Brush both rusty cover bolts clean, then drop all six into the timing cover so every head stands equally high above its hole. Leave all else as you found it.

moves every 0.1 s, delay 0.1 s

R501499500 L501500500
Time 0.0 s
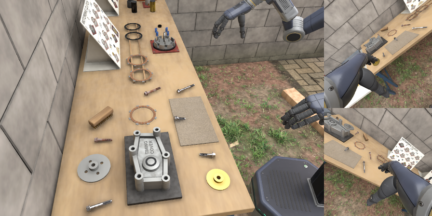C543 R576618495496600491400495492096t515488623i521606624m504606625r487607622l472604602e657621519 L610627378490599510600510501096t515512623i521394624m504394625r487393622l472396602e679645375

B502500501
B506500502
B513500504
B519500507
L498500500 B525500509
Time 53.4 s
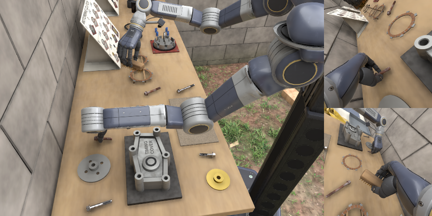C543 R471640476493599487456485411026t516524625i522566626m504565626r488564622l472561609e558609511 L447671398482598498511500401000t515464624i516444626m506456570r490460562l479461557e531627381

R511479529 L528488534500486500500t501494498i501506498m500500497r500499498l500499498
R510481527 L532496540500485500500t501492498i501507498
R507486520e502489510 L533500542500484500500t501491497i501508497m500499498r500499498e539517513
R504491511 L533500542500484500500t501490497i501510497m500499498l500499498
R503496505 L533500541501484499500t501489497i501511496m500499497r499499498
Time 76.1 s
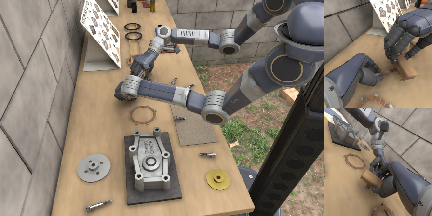C543 R481664472475591466446458427026t515524624i520566625m505565625r487564621l473562610e581631505 L471675459527589537580500441000t516465625i516444626m506456566r490458559l478459553e550634397

Lt500494498i500507497
Lt500495499i500506498
hold
L501500499i501505498
Lt501494498i501507498
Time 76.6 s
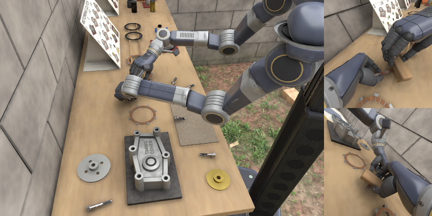C543 R480665472475591466446458427026t515524624i520566625m505565625r487564621l473562610e581631504 L471675459527589537580500441000t516465625i516444626m506456567r490458559l478459554e550634397

R501502499 Lt501493498i502509497m500500499r500499499l501500499
R501507499 Lt501491497i502510497m500500498r500499498l500500498
R509509494 Lt500493498i501508497m500500497r500499497
R522506484 Lt501492497i501509496l500499498
R516502488t501531489i501483495m500491497r500497499 Lt500490497i501510496
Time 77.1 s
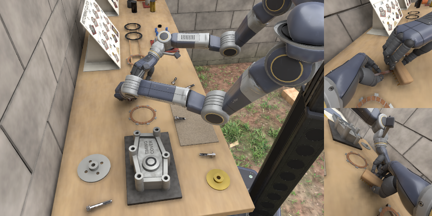C543 R482667470474591466446458427026t514524624i520566625m505565625r487565621l473562610e582633503 L471675459527589537580500441000t516465624i516445625m507456564r490457557l478459552e550634397

R493502504 Lt501489496i502511496m500499499
R474502519l500498499 Lt501492498i501507498
R467502525 Lt501496499i501505499l500500501
R481502513 Lm500501502r500500501l501501502
R509500492 Lt500495499i501506498r500501502
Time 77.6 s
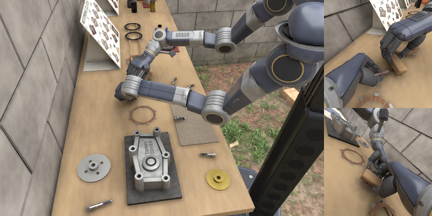C543 R475668476475591466446458427026t514525624i522566626m504566626r487566621l473560609e576629505 L471675459527589537580500441001t517465624i516444626m507455563r490457557l478458551e550634397

R529499478e529518495 Lt500493498i501506498
R535500473 Lt500491497i501507497r499500500
Rt504531489i498484494 Lt501490497i501508497m500500499r499499498l500500499
R493502504 Lt502491498i501507498m500499498
R473502519 Lt502495499i500504499m500500499r500500499
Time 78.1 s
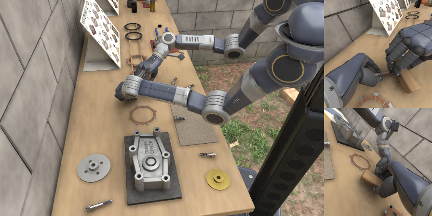C543 R483667469474591467446458427026t515525624i521566626m504566626r487565621l473560608e584634503 L471675459527589537580501441000t516465624i516444625m507455564r490457557l478459552e550634397

R467502525 Li501505498m500500501r500500501l500500501
R482500513 Li501506498
R509499492 Lt501493498i501507498r500500501
R529499478 Lt500492497i501508497l501500500
R535499474e533519490 Lt500490497i501509497m500500499r500500499l501500499
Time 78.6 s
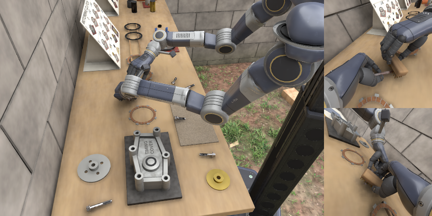C543 R478668473475591466446458427026t515525624i521566625m504566626r487565621l473560608e577630505 L471675459527589537580500440000t516465624i516445626m507455565r490458558l478459553e550634397

Lt502490497i502510496m500500498r500499498
R492501504 Lt502493498i501506498l500499499
R473502519 Lt503495499i501504499m499500500r500501500
R467502525 Lt502495499i501505498m500500502r500501501l500500501
R482500513 Lr500501502
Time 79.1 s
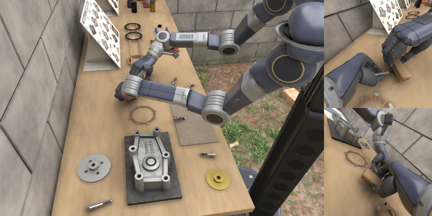C543 R478668473475591466446458427026t515525624i521566625m504566626r487565621l473560608e580631504 L471675459527589537580500441000t516465624i516444626m506455564r490458557l478458552e550634397

R509499492 Li501507498
R529499478 Lt500492498
R535499474e533520490 Lt501491497i501508497m500500499r500499499l500500499
Re517510495 Lt502490497i501509497m500500498r500499498
R492501504 Lt502494498i500506498
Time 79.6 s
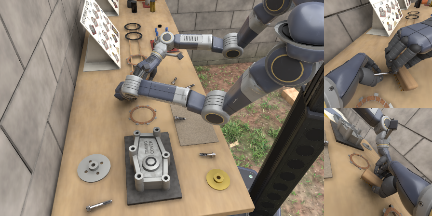C543 R485667468474591467446458427026t515525624i521566625m504566626r487565621l473560608e586635502 L471675459527589537580501440000t515465624i516445625m507455565r490458558l478459552e550634397

R473502519 Lt502495499i500504499m500501500r500501500l501500500
R467502525 Lt502496499i501505498m500500502r500501501l501500501
R482500513 Lr500501502
R510499492 Lt501494499i501506498m500500501r500500501
R529499478 Lt501492498i501507498
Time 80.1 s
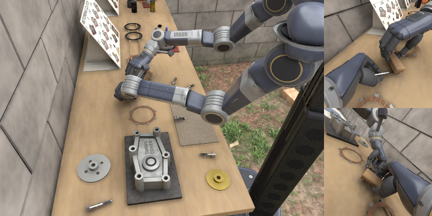C543 R475668475475591466446458427026t515525624i521566625m504566626r487565621l473560608e575628505 L470675459527589537580500440001t517466624i516444625m507455566r490458558l479459553e550634397

R535499474e533519491 Lt501491497i501508497m500500499r500499499l500500499
R520500484 Lt502490497i502510497m500500498r500499498
R492501504 Lt502494498i501506498
R473501519 Lt502495499i500505499m499500500r499500500
R467502524 Lt502496499i500505498m500500501r500500501l500500501
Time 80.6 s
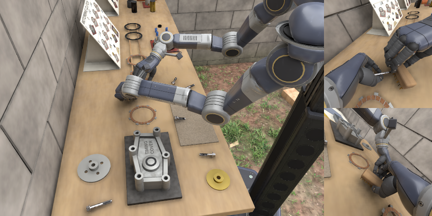C543 R482668471475591467446458427026t515525624i521567625m504566626r487565621l473560608e584633503 L471675459527589537580500441000t516465624i516444626m507456564r490457557l478459552e550634397

R482500513 Lm500500502r500501502
R510499493 Lt501494498i501506498
R529499478 Lt501492498i501507498r499500500
R535499473 Lt500491497i501508497m500500499r500499499l501500499
R520501484 Lt501492498i501507498m500500498r500499498
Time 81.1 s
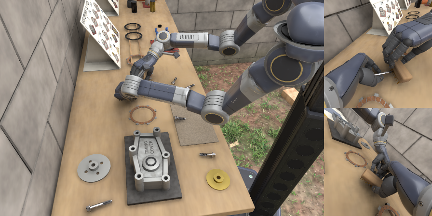C543 R482668470474591467446458427026t515525624i521566625m504566626r487565621l473560608e581632504 L471675459527589537580500440000t516465624i516444625m507456566r490458559l478459553e550634397

R492501505e489492507 Lt502495499i501505499m500500499r500500499
R473501519 Lr500500501l500500501
R467502525 Li501506498m500500501
R482501513 Lr500500501
R510499492 Lt500493498i501507497
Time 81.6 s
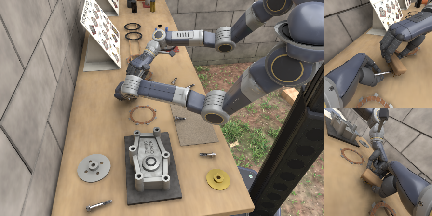C543 R475668476475591466446458427026t515525624i521567625m504566626r487565621l473560608e576628506 L471675459527589537580500441000t517465625i516444626m507456565r490458559l478459553e550634397

R522499483 Lt500491497i501507497r500500499l500500499
R514499489 Lt500490497i501508497m500500498r500500498
Lt501494498i500505498m500500499
Lt502495499r499500500l501500500
Li501505499m500500501r500500501l501500501
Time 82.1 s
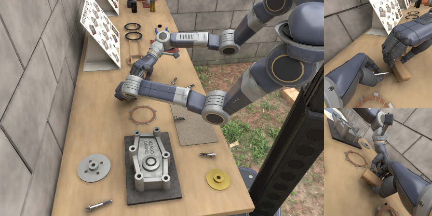C543 R480668472475591466446458427026t515525624i521566625m504566626r487565621l473560608e581631504 L471675459527589537580500440000t516465624i516444625m507455565r490458557l478459552e550634397

R502496499 Lt502493498i501506498
R503490500 Lt501491498i501508498
R504480504 Lt501493498i501507498m500500499r500500499l500500499
R506470511e502494512 Lt500495499i501505499m499500500
R508470522 L501495499m500500501r500500501l500500501
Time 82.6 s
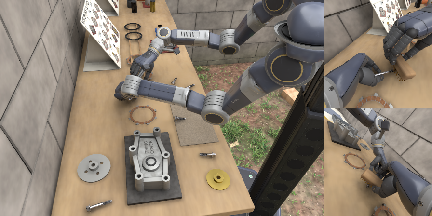C543 R481662473475591466446458427026t515525624i521567625m504566626r487565621l473560608e581631505 L471675459527589537580500440000t517465625i516445626m507455565r490458558l478459553e550634397

R510477533 L501487500499500500500
R510485532 L501475498497499500500
R507492524 L502462493494496501500
R505496512 L504456488490494502500t500494498i501506498e499496509
R502497503 L504455484486493502500t500493497i501507497
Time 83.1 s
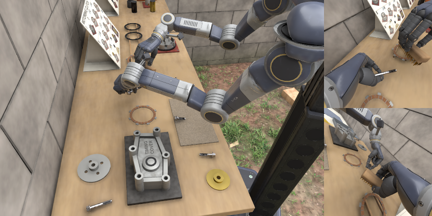C543 R485653488475591466446458427026t515525624i521566625m504566626r487565621l473560608e584628512 L471662457524592531583497444001t517466625i516444626m507455566r490458559l478459554e550633398

R501498500 L504457480484492502500t500492497i501508497m500500499r500500499l500500499
L504460478484491502500t500490497i501509497m500500498r500500498l500500498
Rt501530489m500490496 L504466475484491501500i501510496m500500497
L505472471484491501500t501488497i502511496r500499498
L506479466484492502500t501489497l500499499
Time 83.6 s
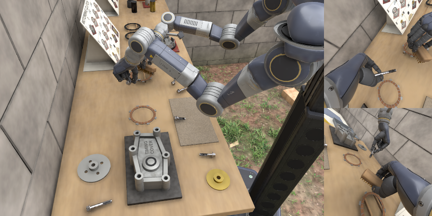C543 R485653489475591466446458427026t515525624i521566625m504566626r487565621l473560608e584628512 L473642445518598507591486461000t517465624i516445625m507455564r490458557l478459552e547630403

L506486461483492502500
R501499498 L506491457483491502500r500500499
L506496455483491502500
L506498454483491501500
L507498453484492501500
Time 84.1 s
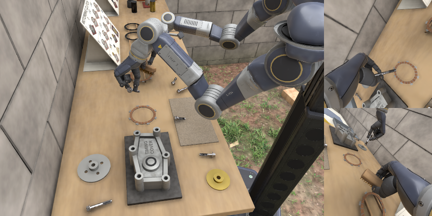C543 R485653488475591466446458427026t515525624i521566625m504566626r487565621l473560608e584628512 L476636422515597480597481482000t517465624i516445625m507455563r490457556l478458551e546630401

L507499453484492502500
L507499454483491502500
L506499454483491502500
L506499454484491502500
L506499454484491501500
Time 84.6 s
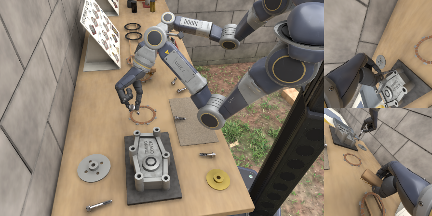C543 R485653488475591466446458427026t515525624i521566625m504566626r487565621l473560608e584628512 L480635396517587454598483504000t517465624i516445625m507455563r490457556l478458551e547634393

L506499454483491501500t500490497i501509497
L506499454483492502500t500492497i501508497
L506499454484492502500t500491497i501509497
L507500454484491502500t500490497i502510496
L507500454484491502500t500490497
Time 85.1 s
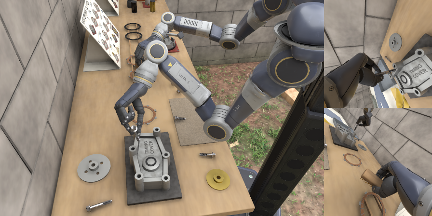C543 R485653488475591466446458427026t515525624i521566625m504566626r487565621l473560608e584628512 L483634370525570433596490525000t517465624i516445625m507455563r490457556l478458551e552639385

L506501456484492502500t500492498i501508497
L505504458485492502500t500490497i501509497
L504509468489494502500t500489497
L502514485494497501500t500490497
L501512497t500492497i501508497
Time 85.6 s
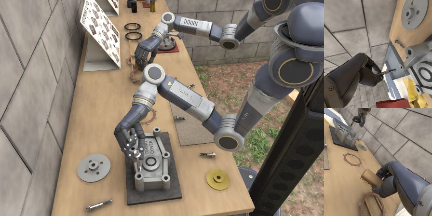C543 R485653488475591466446458427026t515525624i521566625m504566626r487565621l473560608e584628512 L486636349533553422592501540000t517465624i516445625m507455563r490457556l478458551e558642378

L501506500t500496499i501505498
Lm500500502r500500502l501501501
Lr500501502l501501502
Lm500500503r500501502
hold
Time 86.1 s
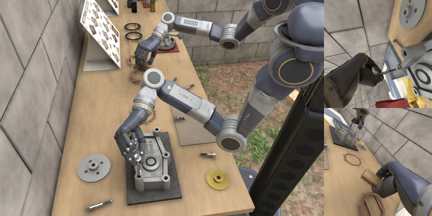C543 R485653488475591466446458427026t515525624i521566625m504566626r487565621l473560608e584628512 L486639349533552422592501540001t517466625i516445625m507455565r490458558l478459552e560643377

hold
L501499500
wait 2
L501501501501500502500
L501503501501500503500
L501504500501500502500
L500505500
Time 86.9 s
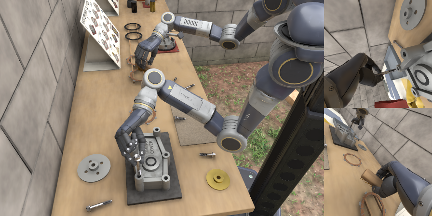C543 R485653488475591466446458427026t515525624i521566625m504566626r487565621l473560608e584628512 L486640349532554422592503540001t517466625i516445625m507455566r490458558l478459553e561643377

L500505499500500501500
L501505499
L502509499
L501514500
L501518500
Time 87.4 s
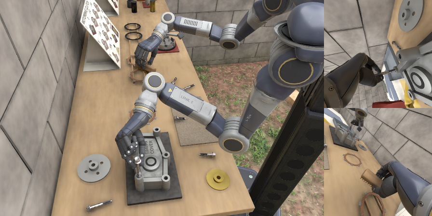C543 R485653488475591466446458427026t515525624i521566625m504566626r487565621l473560608e584628512 L486644349532554422592504540001t517466625i516445625m507455566r490458558l478459553e563644376

L501520499
L501518499
L501514499
L501507500
hold
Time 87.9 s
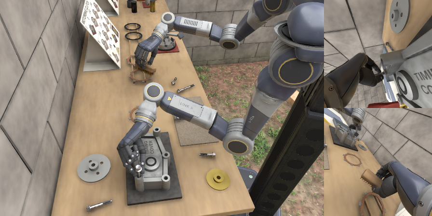C543 R485653488475591466446458427026t515525624i521566625m504566626r487565621l473560608e584628512 L486654349532554422592504540001t517466625i516445625m507455566r490458558l478459553e566644375

hold
hold
R501494500 L501500499t500497499i500502499
R501488500 Lt500501500i500501500
R501480499 L501501499t500502500i500499500
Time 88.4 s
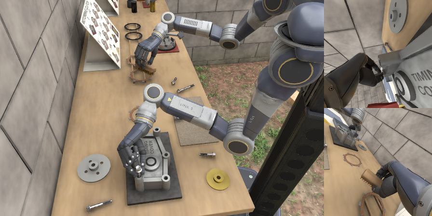C543 R485652488475591466446458427026t515525624i521566625m504566626r487565621l473560608e584628512 L486654349531554422592504540001t517466625i516445625m507455566r490458558l478459553e566644375

R501475499 L501500500t500503500i500497500
R501479500e497493508 L500493502t500504500i500496500
R501486500e498494506 L498484504501501500500t500507500i499490500m500500502r500500502l500500501
R501493499e499497503 L495476505503504499500t499508500i499486500m500502504r500500503l500501504
R501497499 L493472504505507498500t499507500r500500504
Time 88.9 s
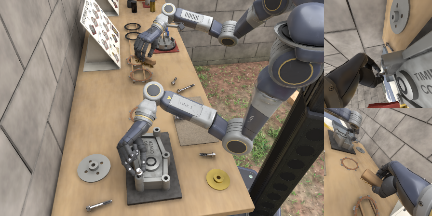C543 R485642488475591467446458427026t515525624i521566625m504566626r487565621l473560608e583625515 L486651350531555422592504539009t517471625i516440625m507455567r490458559l478459553e564644376

L492477498507510496500t499502500i500495500m499501504l500500503
L490485492509512495500m499499504l500500502
L489492489510513495500i500502500r500500502
L487496489511514496500
Rt500530489i500483495r501498500 L487498488511514496500m500500501l500500501
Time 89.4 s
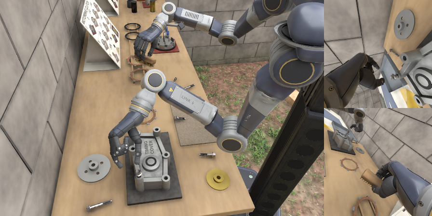C543 R485641488475591466446458427026t515525624i521566625m504566626r487565621l473560608e583625515 L480641349521564426598492520018t516476625i516430625m506456573r490458563l478460558e560643376

L487498488510513496500r500501501
L486498488510513496500
L486498488510514496500r500501501l501501501
Rr500496499 L486499488510514496500r500501501e482493500
L487499488510513496500
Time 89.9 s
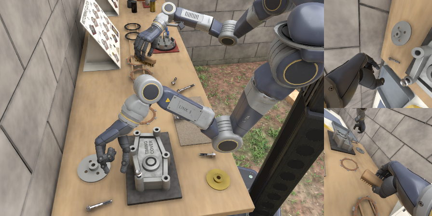C543 R485642488475591466446458427026t514525624i521566625m504566626r488566622l473560608e583625515 L471641343508577436598483492017t516476625i515430625m506456574r490459565l478460559e553641375

L487499489510513496500
L487500488511514496500
L488501489511514496500
L489503490510514495500
Rt503530490 L490505491510513495500
